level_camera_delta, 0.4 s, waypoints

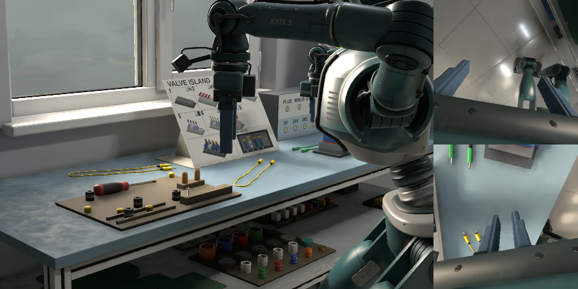R 335 334 2023, 1 100 1, 95 -1 -32, 19. L 23 216 1072, 0 100 0, 8 0 100, 110. Base. Camera 475, 0 21 98, 100 -1 0

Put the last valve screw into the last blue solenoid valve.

R390500389499462501500 L500501500 B500500500
